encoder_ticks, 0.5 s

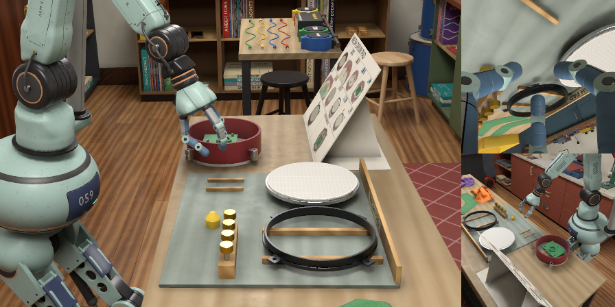R joints 4 2 129 3 14 -31, 437 -28 989, 44 -2 -90, 82 42 39, 40, tips 0 -28 147, 24 14 147, -24 14 146. Torso joints 249. Base. Camera 995 -1306 1538, -35 86 -38, 93 37 -3
2092,2067,3515,2087,2212,1691,40,0,-28,147,24,14,147,-24,14,146,249,0,0,2048

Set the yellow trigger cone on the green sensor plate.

2217,2226,3274,2088,2470,1742,40,0,-28,147,25,14,147,-24,14,147,249,0,0,2048
